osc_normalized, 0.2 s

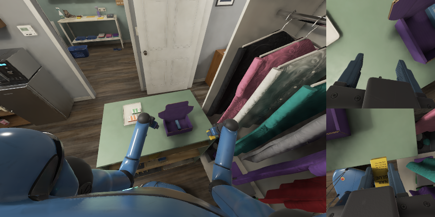R 534 -257 1008, 25 12 -96, 43 -90 0, 30. L 520 177 1007, 39 -7 -92, -28 -96 -4, 69. Base. Camera 104 15 1738, 63 13 -77, 20 -98 0

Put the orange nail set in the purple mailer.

[0.034, 0.099, 0.000, 0.000, 0.000, 0.000, 0.54, 0.066, 0.300, -0.027, 0.004, 0.039, -0.248, -0.46, 0.000, 0.000, 0.000]
